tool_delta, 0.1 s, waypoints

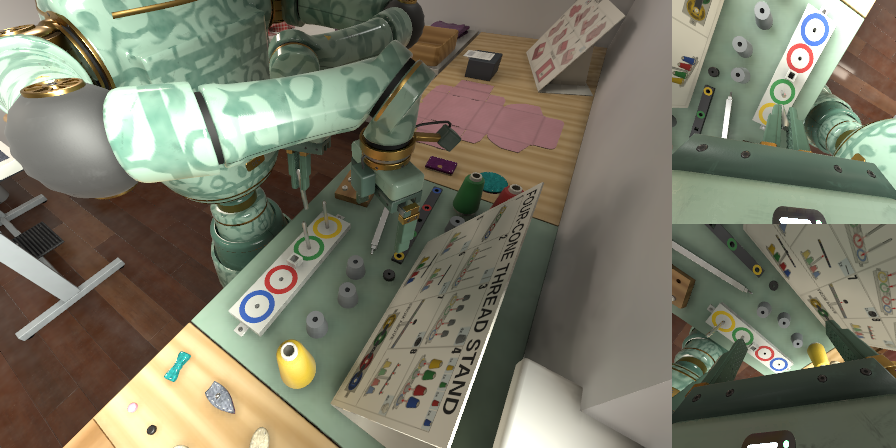R 51 361 326, 0 100 0, 43 0 -90, 110. L -93 386 454, -8 97 -24, -94 0 33, 9. Base. Camera 604, -4 75 66, 100 6 0

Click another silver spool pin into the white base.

R501500500 L557520538499501500491 B500500500
